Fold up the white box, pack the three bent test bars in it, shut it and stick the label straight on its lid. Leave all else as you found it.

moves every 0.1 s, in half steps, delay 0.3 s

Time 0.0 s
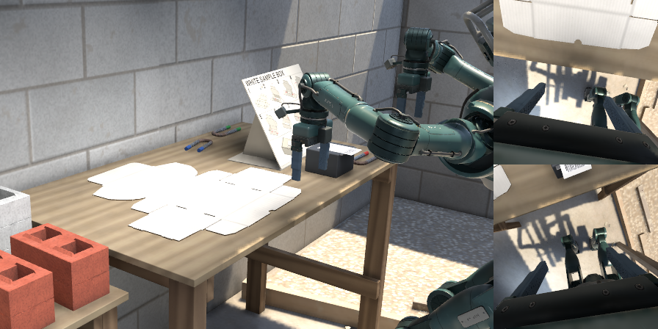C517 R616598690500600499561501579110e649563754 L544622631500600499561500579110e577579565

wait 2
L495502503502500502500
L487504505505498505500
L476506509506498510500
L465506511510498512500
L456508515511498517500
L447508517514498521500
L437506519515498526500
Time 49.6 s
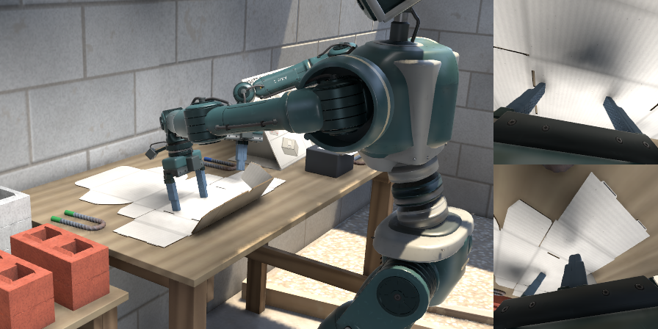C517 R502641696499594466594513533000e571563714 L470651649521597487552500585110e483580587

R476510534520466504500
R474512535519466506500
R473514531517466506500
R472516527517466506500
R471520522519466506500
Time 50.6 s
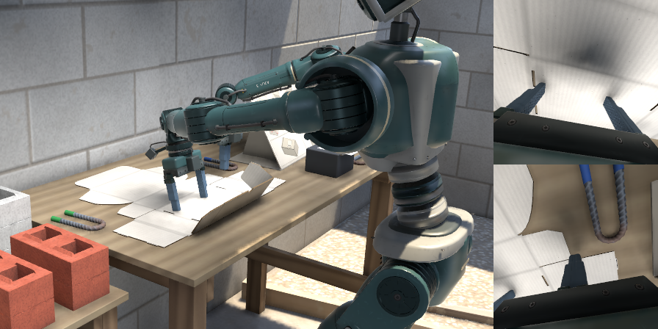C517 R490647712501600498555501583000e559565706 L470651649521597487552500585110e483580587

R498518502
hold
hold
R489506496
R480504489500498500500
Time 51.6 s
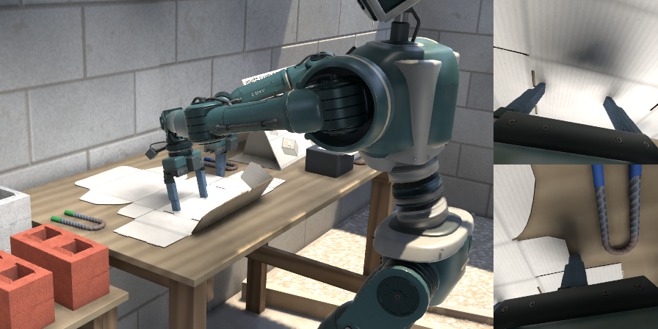C517 R488652712501600501552498585000e555568703 L470651649521597487552500586110e483580587

R488486481
R488480481
R486476479
R485470474
R482466470
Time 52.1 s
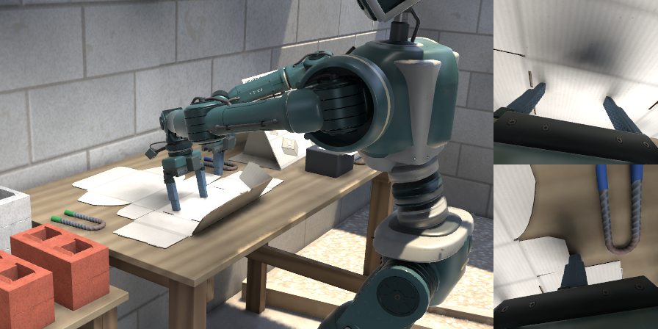C517 R487651711501600502552498585000e554567702 L470651649521597487552500585109e483580587

R477466462
R473470455491500502500
R467478444482500508500
R464488439472498516500
R470504449470498516500
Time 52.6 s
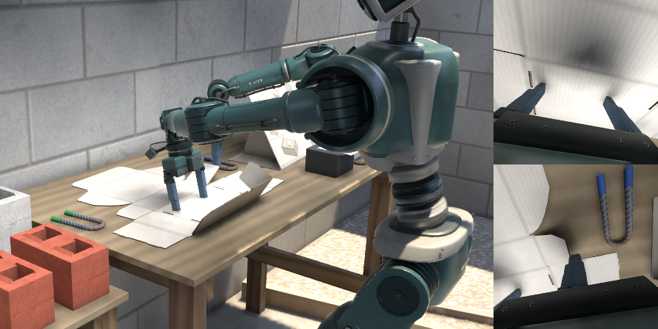C517 R485642708501600503552498585000e554562703 L470651649521597487552500585109e483580587

R476500468477500513500
R480502471479500512500
R480504471481500510500
R481510473481500510500
R481512473481500510500
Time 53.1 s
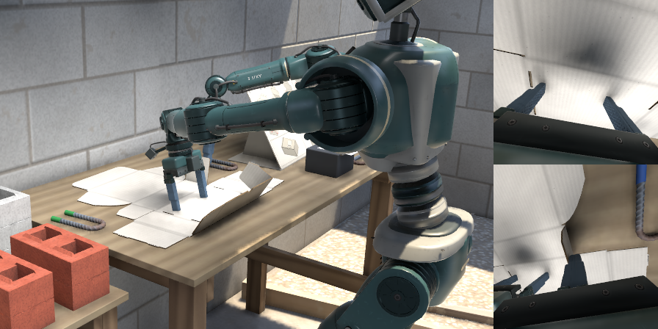C517 R478638697490598484551519584000e555564703 L470651649521597487552500585109e483580587

R483514476481500510500
R483516476481500510500
R484520478481500510500
R484524480481500510500
R486526481481500510500
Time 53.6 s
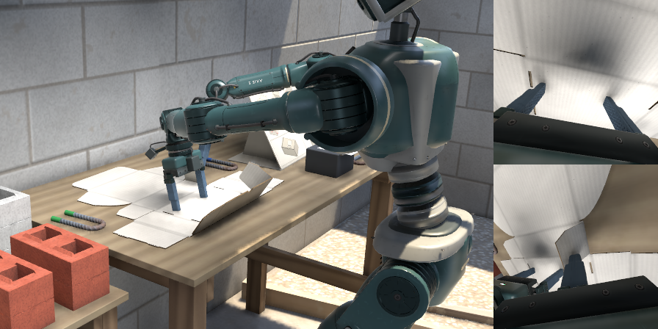C517 R474639689481593468548537579000e556569703 L470651649521597487552500585109e483580587

R486526481481500510500
R487528483486500507500
R489530485493500505500
R490526490
R493520494
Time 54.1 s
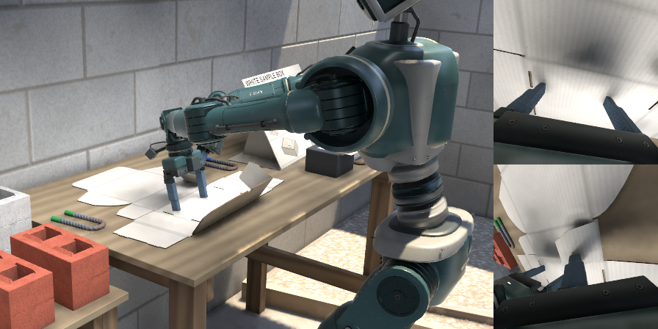C517 R471644684472584454544554572000e557577702 L470651649521597487552500585109e483580587

R497512497
R498508500
hold
hold
R503492507 L501502488503486495460
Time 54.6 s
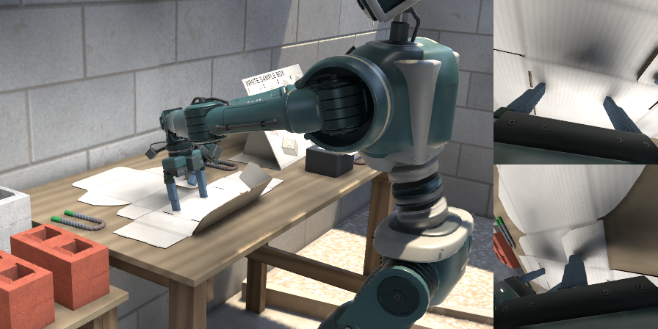C517 R469649682470582451543557570000e556581700 L470651649521597487552500585109e483580587

R507476514500500498500 L494476478510472492460
R511468523510500494500 L485458464514464491460
R514468521517500489500 L479450455514464493460
R515474524521500488500e494452509 L476468442512464492460
R515478526521500486500e495454505 L473482435512462492460
R516480528523500487500 L474488433512462492460
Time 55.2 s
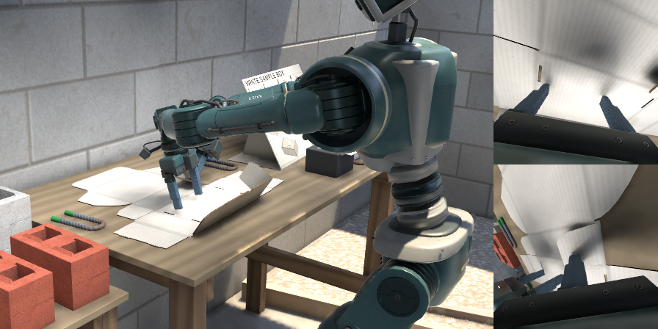C517 R470645684471583453544555571000e557578702 L469646645526596496538494592091e477579576

R518486530523500487500 L476490433512464492460
R521490535523500487500 L480494432512464492460
R524490532524500485500 L485496429512464492460
R532488515521500486500 L491498428512464492463
R542488495519500488500 L497502428511464494500
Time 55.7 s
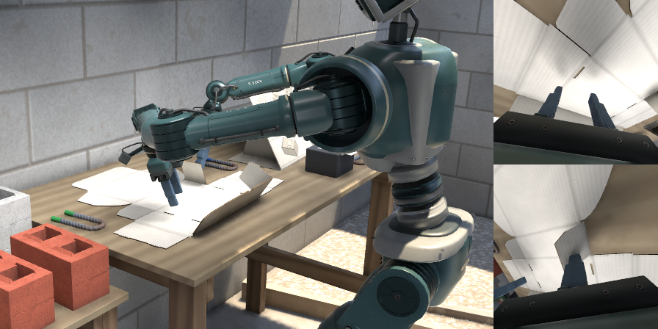C517 R474639691482594470549535580000e556568704 L463641628530594516505482598046e471579549

R549490482519500490500 L503504427511464494500
R546492475519500490500 L505504428514464493500
R540496466517500487500 L509506430514464493500
R533500460517502487540 L517510432512464492500
R511508447510500492540 L533512442511464494500
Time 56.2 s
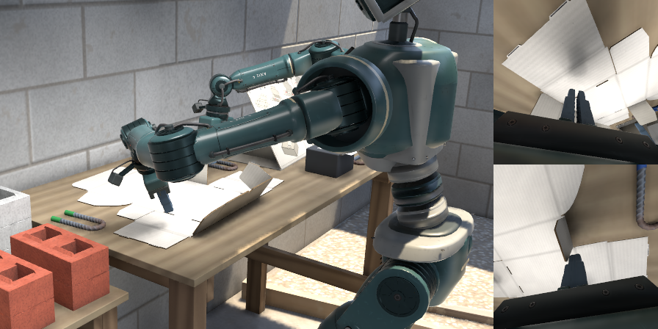C517 R483636693493599489551513585000e558559706 L461640610526590535471472592001e475579522

R489514438504500499540 L545516450511464494500
R478520432500500500540 L556518461512466492500
R474520431500500500540 L559520474512464492500
R474522431498500500540e458512458 L560520499511464494500
R476526433500500500540 L554520526511464494500
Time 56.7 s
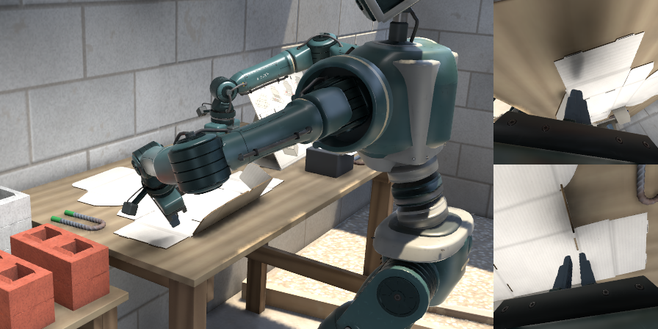C517 R488636681500600500552500585020e555556703 L467643593516583553442465573000e487575499

R479536446500500500540 L541518548512464492500
R484546460500500500535 L529514557512466492500
R490546479 L516508540509478496500
R495540493 L504502517
R500536500
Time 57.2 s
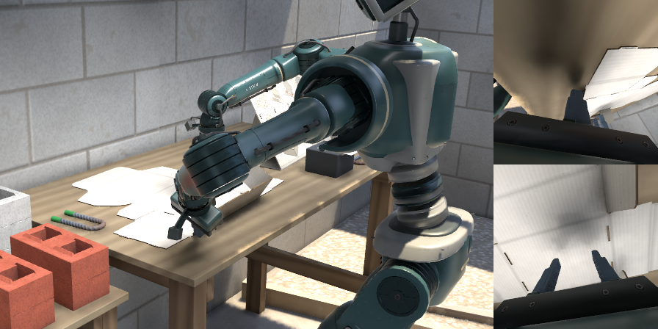C517 R482643664500600500552499585065e545560692 L481647595502577564420462547000e492574493

R500534500 L498500502
R500526500 L486500507
L472500516499500496500
L460496522499504487500
L456490525498508479500
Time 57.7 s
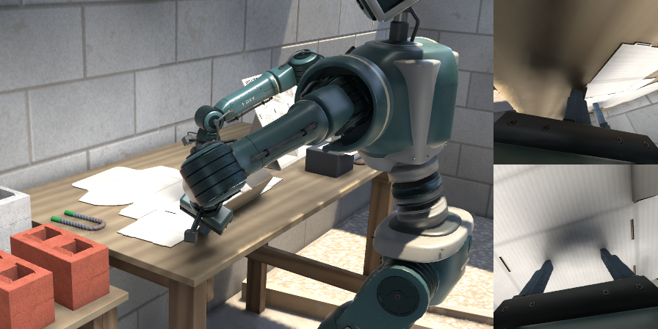C517 R481651661500600500552500585090e542565689 L484648601497574567416462538000e491578495

L456486533497510475500e466500542
L460486544496510472500
L472488553494510472500
L485488560492510472500
L501490562490512471500
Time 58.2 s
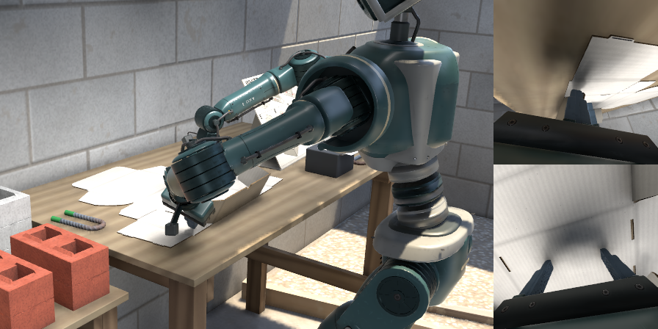C517 R481651661500600500552500585090e542566689 L475646606509575566413473542000e486579502

L514492558487512473500
R500526500 L525496553485510476500
L533500544482510478500
L543504536484508480500
L549510527488506487500
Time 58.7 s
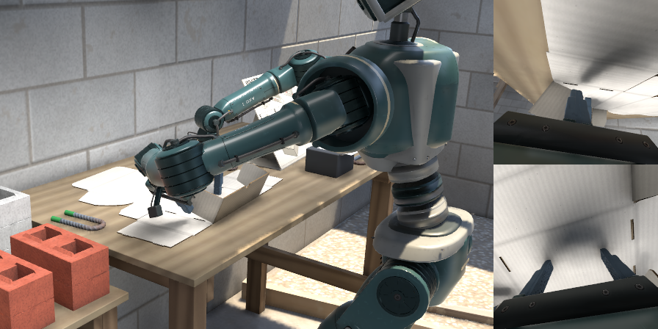C517 R481651661500600500552500585090e542566689 L473643621534574558415499552000e477584520

L550514515493504492500
L546514506
L529512500
L510506500
hold
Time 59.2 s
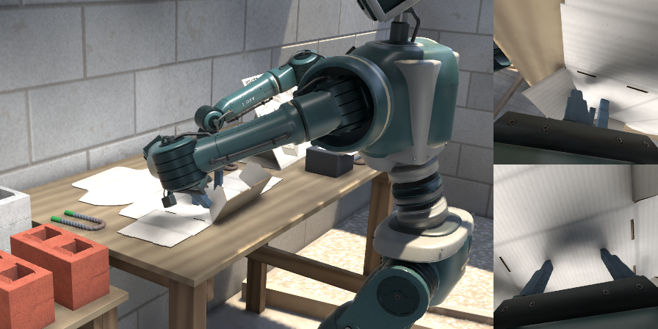C517 R481651661500600500552500585090e542566689 L484644629548574547419517557000e474586532

hold
L498502500500500500500
L496502501
L476496499
L448488495
L433486479507496508500
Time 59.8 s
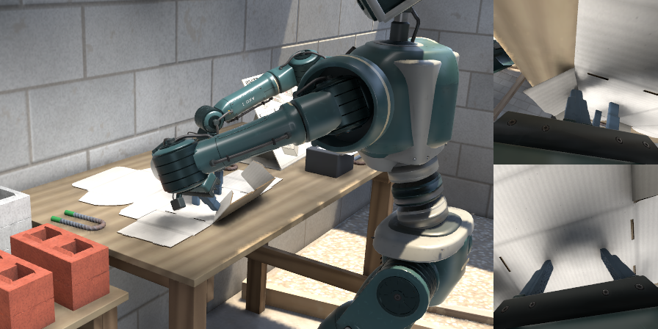C517 R481651661500600500552500585090e542566689 L488645629548574547419517557000e475587532

L436488466517492518500
L454492459513502523500
L472494461506520522500
L478496469498532518500
L476498470496534518500e492482507
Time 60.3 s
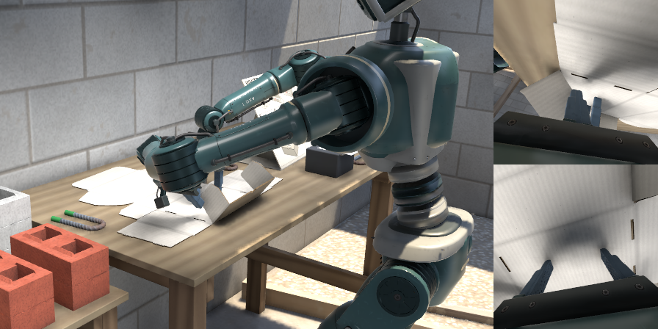C517 R481651661500600500552500585090e542566689 L477642625542574552417509555000e475585526

L468500479496534518500e488480518
L462502486496534518500e489488524
L460504494496536518500
L458504497496534518500
L457506501496534518500
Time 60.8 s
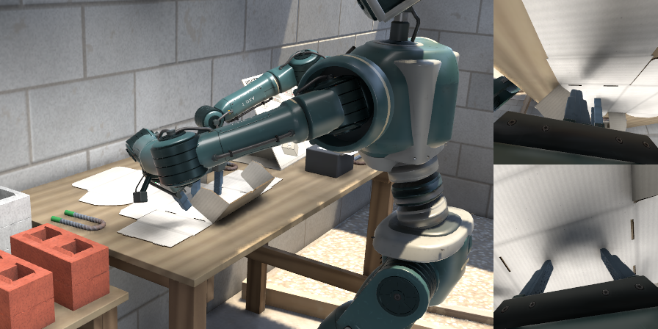C517 R481651661500600500552500585090e542566689 L470640616540581542433495574000e475581524

L457506501496534520500
L459506501496534520500
L458506503496534518500
L458508503496534518500
L458506503498534518500
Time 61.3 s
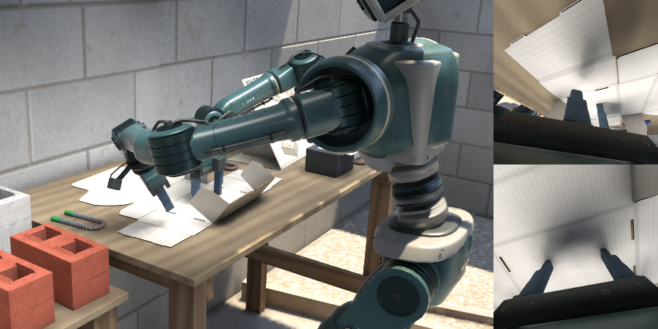C517 R481651661500600500552500585090e542566689 L460641615537589527460488591000e472579534

L459506501498534520500
L456506503496534520500
L458508503496534518500
L458510503496534518500
L458510505496532518500
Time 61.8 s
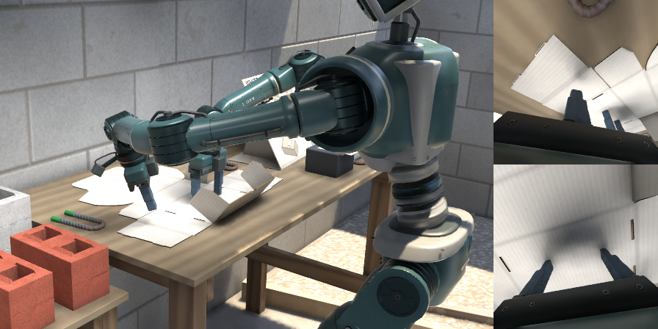C517 R481651661500600500552500585090e542566689 L450642615528595515493487599000e470577543

L459510508498532520500
L461514510498534520500
L463518512496534518500
L464520515496534518500
L468522518496532518500
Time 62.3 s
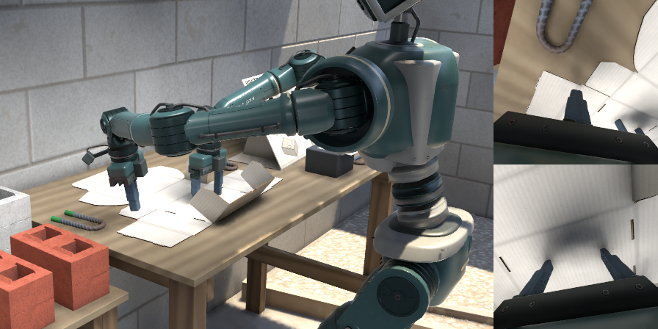C517 R481651661500600500552500585090e542566689 L439643616515599505524491597000e470576551

L477526513499522514500
L490530506499510506500
L496532501
L498528502
L498520502
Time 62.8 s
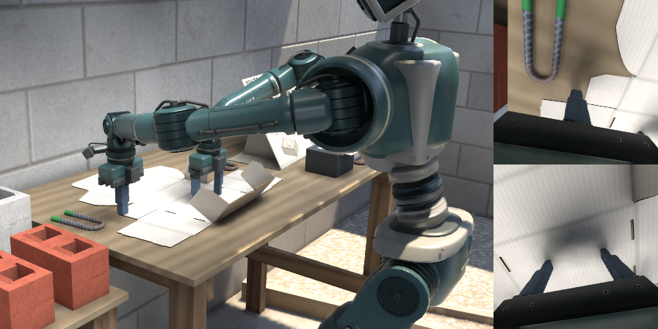C517 R481651661500600500552500585090e542566689 L431648619500600500551500586000e471576558

hold
hold
L513506507500494500500
L524502513500490500500
L524502520500492498500
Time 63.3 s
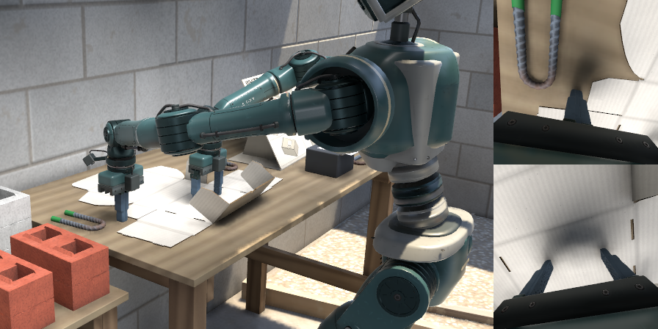C517 R481651661500600500552500585090e542566689 L431652619500600500552500585000e471578559

L514500519
L505498513
L505496513
L504490511
L505486513
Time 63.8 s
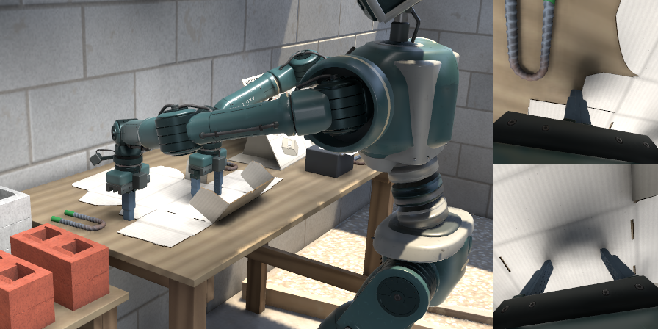C517 R481651661500600500552500585090e542566689 L435652622500600499548501588000e471578559

L505480513
L507474516
L510468521
L513464525
L516466532
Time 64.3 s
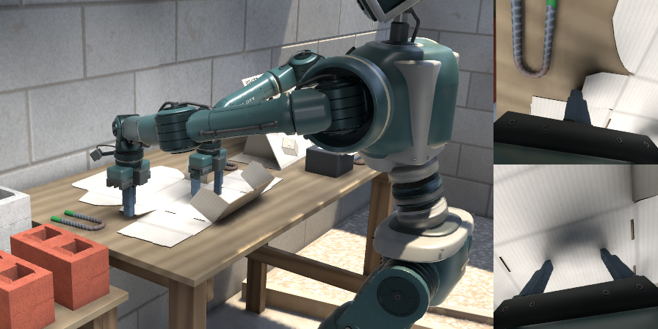C517 R481651661500600500552500585090e543566689 L435649622499600499547502588000e471577559

L520470541505502497500
L526476551516502491500
L530486558528502484500
L526500549528500484500
L515500534523498487500
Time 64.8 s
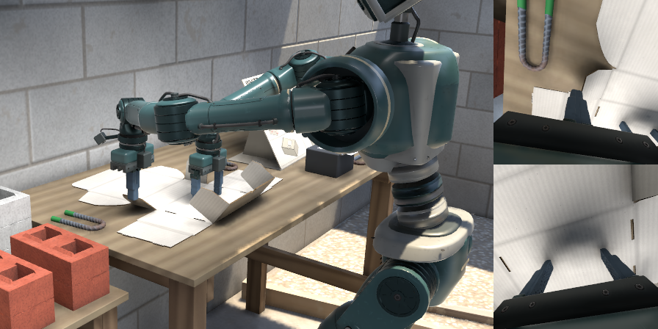C517 R481651661500600500552500585090e543566689 L437639626499600499547501588000e470572561

L512502529521500488500
L512504531519500488500
L512510529519500490500
L512512529519500490500
L513516527519500490500
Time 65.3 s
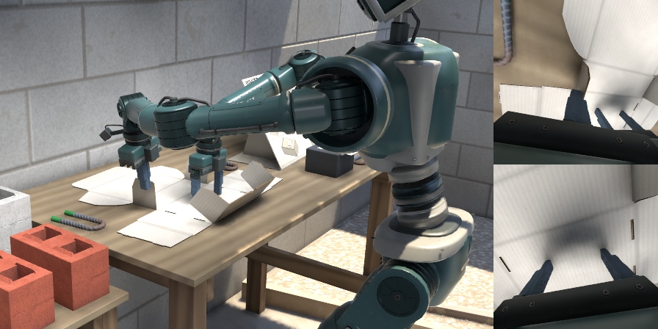C517 R481651661500600500552500585090e543566689 L444637637511597520546477586000e471575559

L513516527519500490500
L511520525519500490500
L509524524519500490500
L508526522519500490500
L508528520517500489500
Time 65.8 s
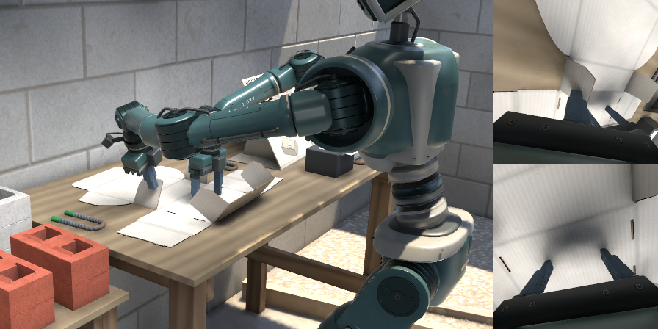C517 R481651661500600500552500585090e543566689 L447639644519591536543459580000e472580559

L506528518512500492500
L505530515507500495500
L503526513
L502522509
hold
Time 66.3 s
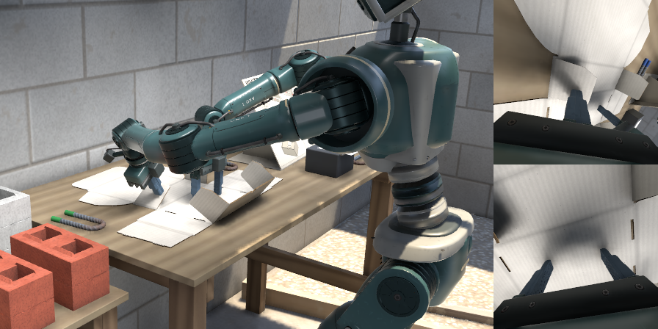C517 R481651661500600500552500585090e543566689 L450645650527583549539444573000e474587560

L498508502
hold
hold
L498504502
hold
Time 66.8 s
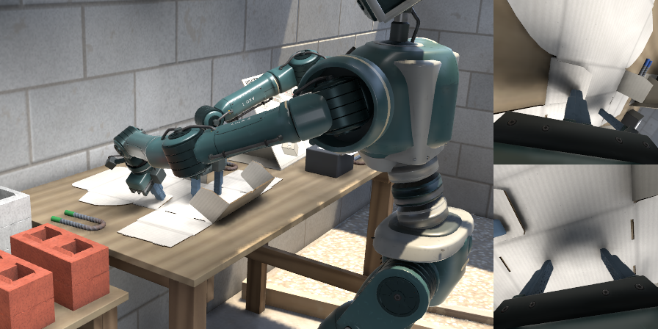C517 R481651661500600500552500585090e542566689 L451648651527582551539442572000e475589561

L497506503
L495508503
hold
hold
L493490496
L488474487498500502500
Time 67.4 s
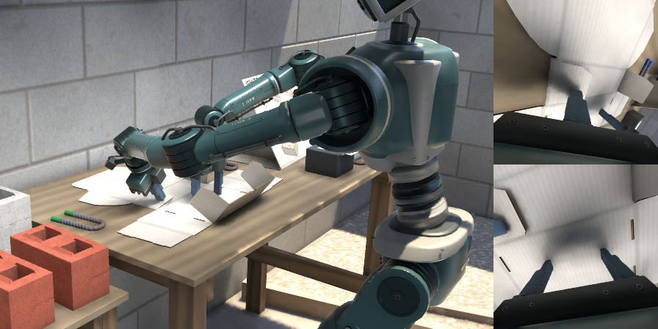C517 R481651661500600500552500585090e542566689 L451649651527582551539442572000e476589562

L485468483491500504500
L486476481484500509500
L486478481481500510500
L484480480479500512500
L471490492480498518500
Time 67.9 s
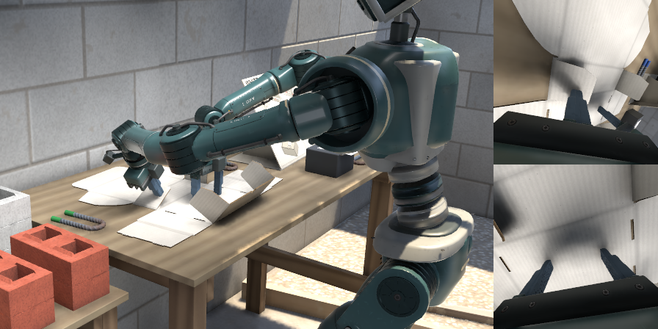C517 R481651661500600500552500585090e542566689 L449644649526583548540445573000e474587560

L458500503480496524500
L451504510482496529500
L450502512481496531500
L450504512481496531500
L449504509482496529500
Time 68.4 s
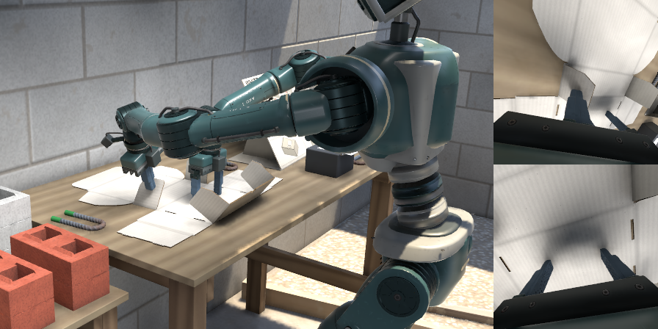C517 R481651661500600500552500585090e542566689 L444640646512594533545465582000e472579562

L449504509483496529500
L455504509484496527500
L484504501490498518500
L514504491
L519500488
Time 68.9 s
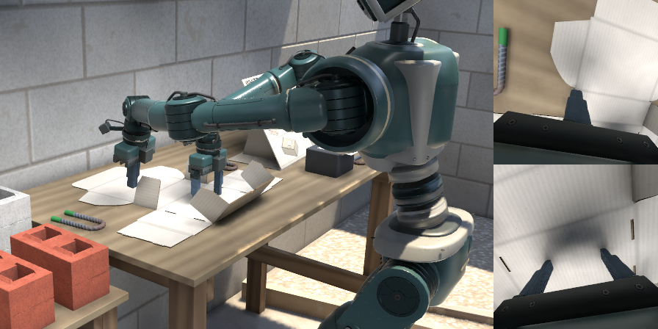C517 R481651661500600500552500585090e542566689 L431640648486597517548492587000e474574574

L512496492
L511490494498500500500
L516484493
L525478489
L530474482
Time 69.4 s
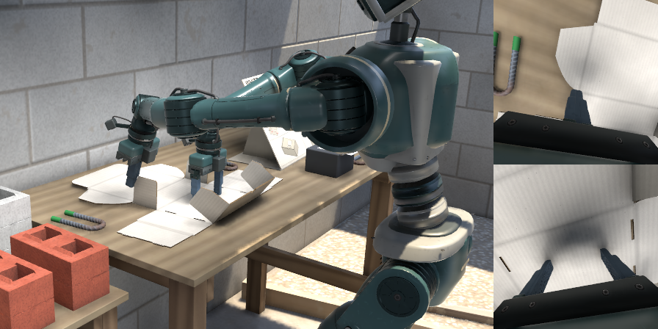C517 R481651661500600500552500585090e542566689 L432639647477596513548499588000e473573572

L542476478
L549482474e488478459
L555492471
L556500469
L556510469
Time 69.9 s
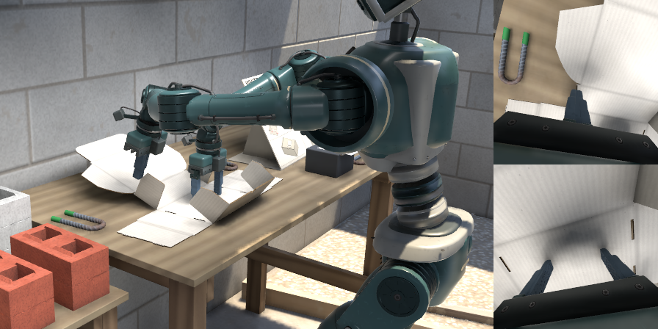C517 R481651661500600500552500585090e542566689 L438632644476596513548500588000e471569565

L549516472
L542524476
L535526481
L526526483
L519526488
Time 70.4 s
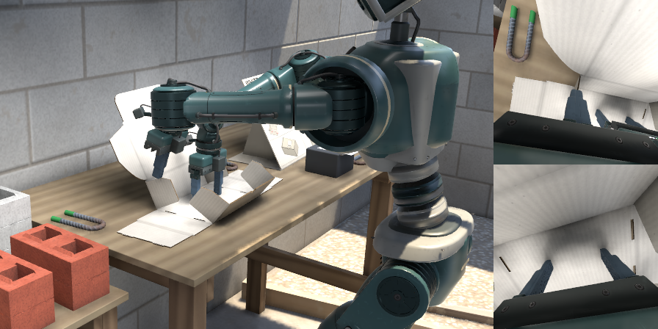C517 R481651661500600500552500585090e542566689 L451629637476596513548500588000e469566555

L510526494
L502526498
L498528500
L496530499
hold
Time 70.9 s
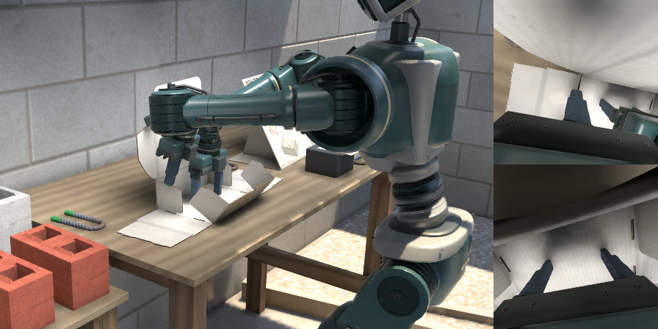C517 R481651661500600500552500585090e542566689 L458632633477596513548500588000e469567552

L490526500
hold
hold
R502506500500514500481 L492526500
R502486500500530500500 L494528501
R500464502500540500500
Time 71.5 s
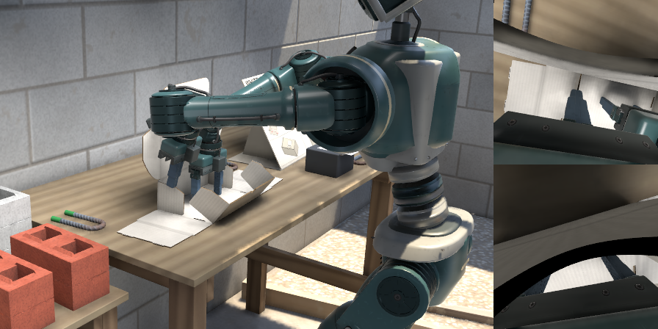C517 R481651661500600500552500585090e542566689 L459633633478597513548500588000e469568552

R496448501500540500500
R498450502498538500500
R498452502498538500500
R497452503500538498500
R500452502500538498500
